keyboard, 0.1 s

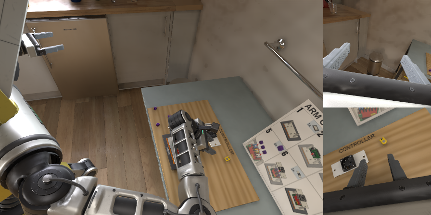R 226 643 360, 68 73 0, 0 0 -100, 44. L -444 472 764, 76 14 64, 64 3 -77, 110. Base. Camera 726, 4 76 65, 100 -5 0

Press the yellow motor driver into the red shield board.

R> d6 s1 e4
